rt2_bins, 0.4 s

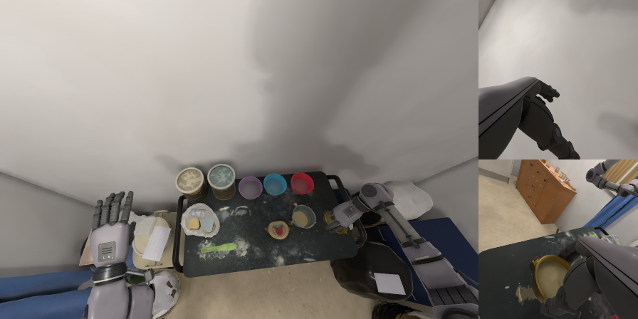R 290 -471 82, 0 0 -100, -39 92 0, 76, tips 15 1 124, 25 92 125, 5 92 125, -12 43 55, -28 40 50. L 405 291 365, 86 16 -49, -51 20 -84, 96, tips 15 12 123, 26 -105 124, 5 -106 125, -16 -106 122, -40 -102 103. Base. Head -10 58. Camera 228 -12 852, 52 -9 -85, -17 -99 0

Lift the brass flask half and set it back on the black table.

0 143 158 164 131 127 111 93 128 128 128 128 128 128 128 128 128 128 128 128 128 128 128 128 128 128 128 128 128 0 128 128 128 128 128 128 128 128 128 128 128 128 128 128 128 128 128 128 128 128
